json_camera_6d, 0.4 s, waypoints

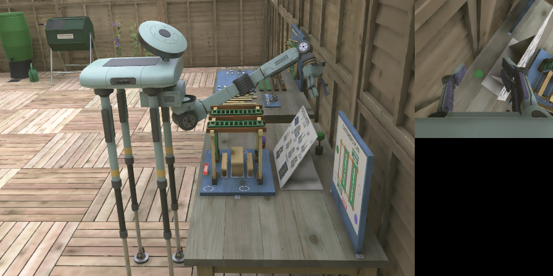R 561 -222 2070, 27 95 -17, -86 16 -49, 72. Base. Camera 962, -4 -92 -39
{"arm": {"position": [0.561, -0.222, 2.070], "rotation": [0.438, -0.282, -0.854, -0.856, 0.158, -0.491], "gripper": 0.072}, "base": [0.000, 0.000, 0.000]}

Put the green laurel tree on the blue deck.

{"arm": {"position": [0.578, -0.070, 2.132], "rotation": [0.149, -0.387, -0.910, -0.967, 0.136, -0.217], "gripper": 0.072}, "base": [0.000, 0.000, 0.000]}
